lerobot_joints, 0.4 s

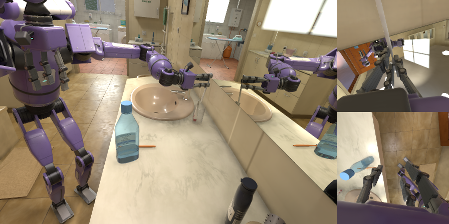R joints 151 75 -94 118 -56 89 133, 451 -99 1188, 0 0 -100, -88 -47 0, 60. L joints 62 86 -42 103 1 -93 -84, 660 587 1112, 48 87 -8, -87 49 4, 9. Torso joints 427. Camera 1050 -301 1413, -50 71 -49, 78 62 9
{"right_j1.pos": 151.0, "right_j2.pos": 74.9, "right_j3.pos": -94.1, "right_j4.pos": 117.6, "right_j5.pos": -56.2, "right_j6.pos": 89.0, "right_j7.pos": 132.9, "right_grip.pos": 47, "left_j1.pos": 62.3, "left_j2.pos": 85.8, "left_j3.pos": -41.9, "left_j4.pos": 102.6, "left_j5.pos": 0.8, "left_j6.pos": -93.2, "left_j7.pos": -83.6, "left_grip.pos": 7, "t1.pos": 426.7}

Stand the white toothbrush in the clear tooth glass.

{"right_j1.pos": 151.0, "right_j2.pos": 74.8, "right_j3.pos": -94.1, "right_j4.pos": 117.6, "right_j5.pos": -56.1, "right_j6.pos": 89.0, "right_j7.pos": 132.9, "right_grip.pos": 47, "left_j1.pos": 61.8, "left_j2.pos": 85.4, "left_j3.pos": -42.6, "left_j4.pos": 101.9, "left_j5.pos": -0.4, "left_j6.pos": -91.9, "left_j7.pos": -83.0, "left_grip.pos": 6, "t1.pos": 426.8}
